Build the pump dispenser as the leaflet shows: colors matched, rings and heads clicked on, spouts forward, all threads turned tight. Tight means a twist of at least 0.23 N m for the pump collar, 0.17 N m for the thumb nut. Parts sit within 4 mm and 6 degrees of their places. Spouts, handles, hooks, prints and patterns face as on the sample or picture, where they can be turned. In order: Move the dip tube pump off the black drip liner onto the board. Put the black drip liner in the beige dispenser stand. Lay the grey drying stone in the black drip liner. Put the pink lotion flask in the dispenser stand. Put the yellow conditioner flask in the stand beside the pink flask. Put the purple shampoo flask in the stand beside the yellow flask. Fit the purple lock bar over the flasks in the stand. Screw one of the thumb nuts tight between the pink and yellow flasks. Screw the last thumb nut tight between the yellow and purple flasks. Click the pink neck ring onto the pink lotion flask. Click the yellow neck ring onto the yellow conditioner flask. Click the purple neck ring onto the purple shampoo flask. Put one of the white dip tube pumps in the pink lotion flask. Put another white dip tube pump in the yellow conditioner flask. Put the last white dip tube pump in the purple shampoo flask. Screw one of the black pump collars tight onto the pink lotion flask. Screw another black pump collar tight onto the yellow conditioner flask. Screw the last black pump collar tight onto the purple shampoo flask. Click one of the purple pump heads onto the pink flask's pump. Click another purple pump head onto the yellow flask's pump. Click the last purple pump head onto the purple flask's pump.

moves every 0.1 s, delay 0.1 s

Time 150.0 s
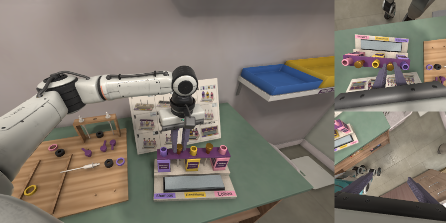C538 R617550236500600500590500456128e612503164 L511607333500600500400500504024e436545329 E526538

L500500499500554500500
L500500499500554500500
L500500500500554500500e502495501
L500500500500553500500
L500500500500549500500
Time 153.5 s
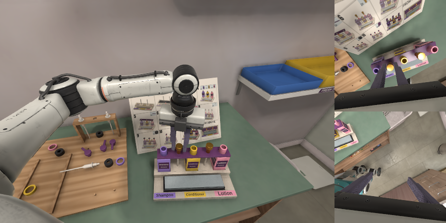C538 R617548236500600500590500456128e611502164 L511605333500600500600500501029e436548329 E526538

L500500500500446500500e501500500
L501500500500446500500
L500500500500446500500
L500500499500450499500
L500500500500468499500
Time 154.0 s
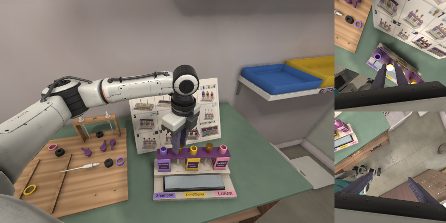C538 R617548236500600500590500456128e611502164 L511605333500600500552500585029e437549329 E526538

hold
L500500500
hold
L500500500500501500480
L500500500500503500500
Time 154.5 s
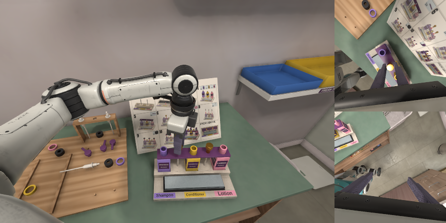C538 R617548236500600500590500456128e611502164 L511605333500600500536500593029e437550329 E526538

L500500500500509500500
L500500500500526500500e501494501
L500500500500543500500
L500500500500552500500
L500500500500554500500
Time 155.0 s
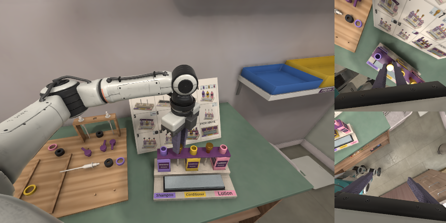C538 R617548236500600500590500456128e611502164 L511605333500600500581500559024e436548329 E526538

L500500500500554500500
L500500500500553500500
L500500500500553500500e501494501
L500500500500554500500
L500500500501554500500
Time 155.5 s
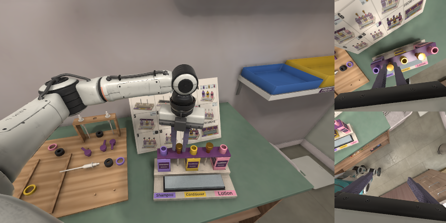C538 R617548236500600500590500456128e611502164 L511605333500600500589500454024e436546329 E526538

L500500500501554500500
L501500500501554500500
L501500500501554500500e499497500
L501500500501553500500
L501500500500553500500
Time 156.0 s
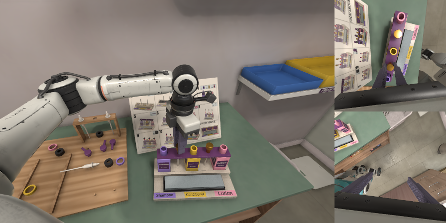C538 R617548236500600500590500456128e611502164 L511605333500600499519500402024e436546329 E526538

L501500500500554500500
L501500500500554500500e498497500
L501500500500554500500
L501500500500554500500
L501500500500554500500
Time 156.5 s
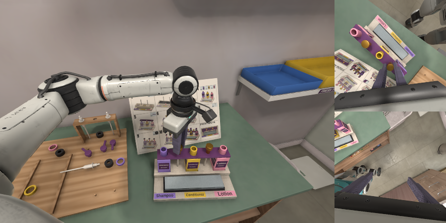C538 R617549236500600500590500456128e612503164 L511606334500600500427500431024e436545329 E526538

L501500500500554500500e500495501
L501500500500553500500
L501500500500553500500
L500500500500554500500
L500500500500554500500
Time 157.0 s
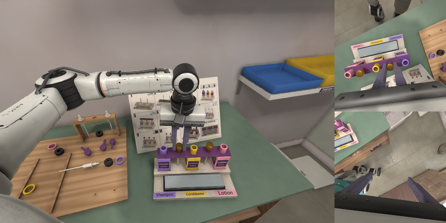C538 R617547236500600500590500456128e611501164 L511604334500600500406500534024e436543329 E526538

L500500500500554500500e500496500
L500500500500554500500
L500500500500553500500
L500500500500550500500
L500500500500532500500
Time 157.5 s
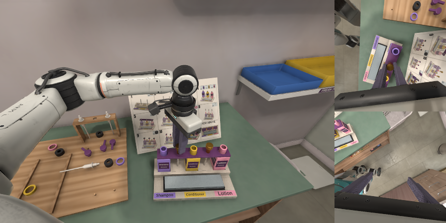C538 R617548236500600500590500456128e611502164 L511605333500600500467500594024e436543329 E526538

hold
hold
hold
L500500500500499500510
L500500500500495500505
L500500500500476500500
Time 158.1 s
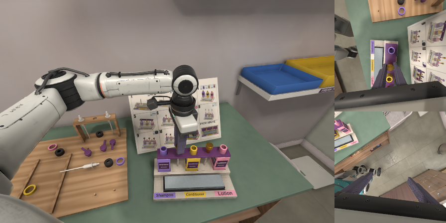C538 R617548236500600500590500456128e611502164 L511605333500600500473500596030e436543329 E526538

L500500500500456500500e500499500
L500500500500448500500
L500500500500446500500
L500501500500446500500
L500500500500446500500e500501500
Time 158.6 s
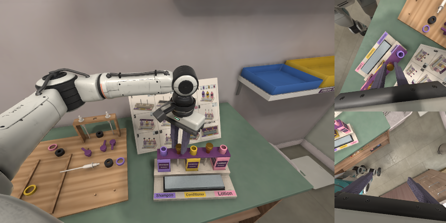C538 R617548236500600500590500456128e611502164 L511606333500600500411500546029e436544329 E526538

L500500500500446500500
L500500500500446500500
L500500500500446500500e499499500
L500500500500446500500
L500500500500446500500
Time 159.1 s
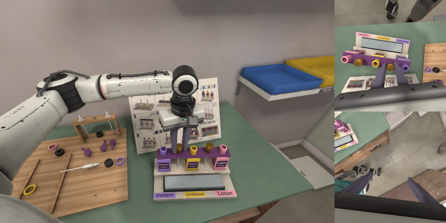C538 R617548236500600500590500456128e611502164 L511605333500600500419500441029e436544329 E526538

L500500500500446500500
L500500500500446500500
L500500500500446500500e500500500
L500500500500446500500
L500500500500446500500
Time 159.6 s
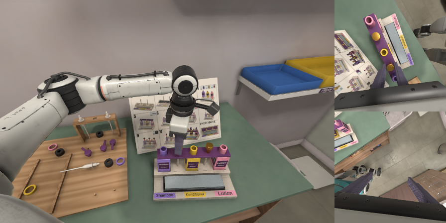C538 R617548236500600500590500456128e611502164 L511605334500600500497500400029e436545329 E526538

L500500499500446500500
L500500500500446500500e500501500
L500500500500446500500
L500500500500446500500
L500500500500446500500
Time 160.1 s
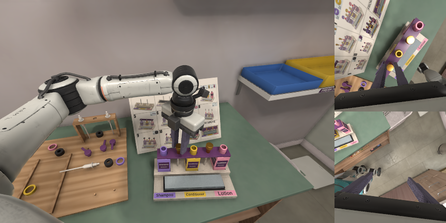C538 R617548236500600500590500456128e611502164 L511605333500600500588500453029e436546329 E526538

L500500500500446500500e501500500
L500500500500446499500
L500500500500446499500
L500500500500446500500
L500500500500446500500
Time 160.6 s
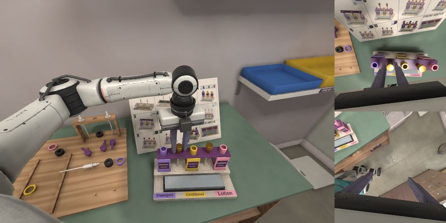C538 R617548236500600500590500456128e611502164 L511605333500600500591500541029e437548329 E526538

L500500500500446500500e500501500
L500500500500450500500
L500500500500469499500
L501500500500489499500
L500500500500498500500
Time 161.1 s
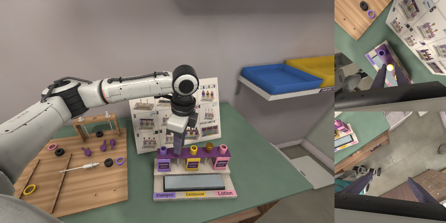C538 R617548236500600500590500456128e611502164 L511605333500600500535500594029e436549329 E526538

hold
L500500500500500500480
hold
hold
hold
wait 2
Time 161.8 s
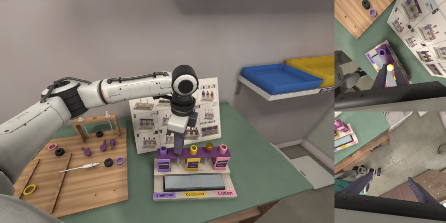C538 R617548236500600500590500456128e611502164 L511605333500600500535500594024e437549329 E526538

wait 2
L500500500500512500500
L500500500500525500500
L500500500500538500500
L500500500500547500500
L500500500500551500500e501493501
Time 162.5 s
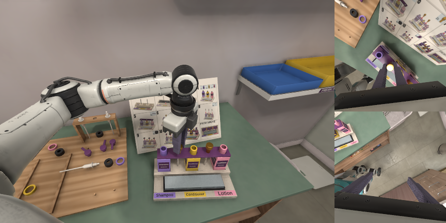C538 R617548236500600500590500456128e611502164 L511605333500600500571500570024e436549329 E526538

L500500500500552500500
L500500500500552500500
L500500500500550500500
L500500500500539500500
L500500500500484500500
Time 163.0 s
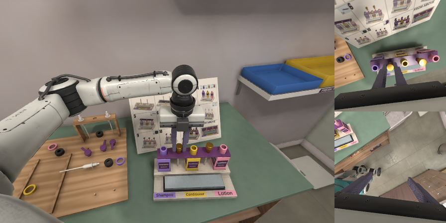C538 R617548236500600500590500456128e611502164 L511605333500600500599500486024e436547329 E526538

hold
hold
hold
hold
L500500500500510500500
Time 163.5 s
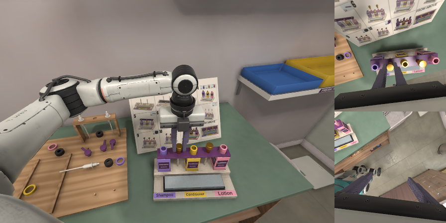C538 R617548236500600500590500456128e611502164 L511605333500600500600500507024e436548329 E526538

L500500500500520500500
L500500500500522500500
L500500500500519500500e498497500
L500500500500515500500
L500500500500510500500
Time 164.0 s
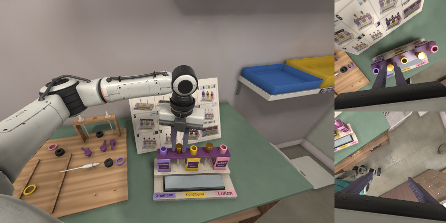C538 R617549236500600500590500456128e611502164 L511606333500600500597500475024e436547329 E526538

L500500500500506500500
hold
hold
L500500500500502500527
hold
hold
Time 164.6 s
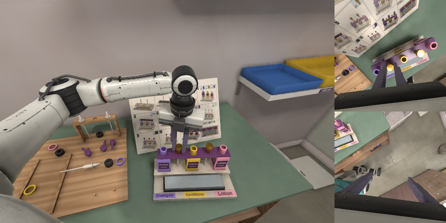C538 R617548236500600500590500456128e611502164 L511606333500600499596500472026e436547329 E526538

hold
L500498500
L500491500
L499483499
L494483492500501500500
